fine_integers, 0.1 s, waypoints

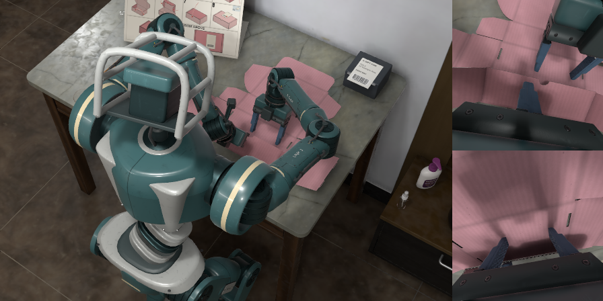R 454 -37 17, -36 0 -93, -1 -100 0, 83. L 393 25 38, 59 1 -81, 0 -100 -1, 0. Base. Camera -570 -594 1569, 48 33 -82, 55 -83 -1
45406,-3696,1750,30863,-99,-5806,8254,39325,2540,3761,-29770,54,-9730,0,0,0,0

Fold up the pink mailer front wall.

45274,-3776,940,30706,-87,-5902,8276,40016,2591,2795,-29840,109,-9515,0,-59,-2,2
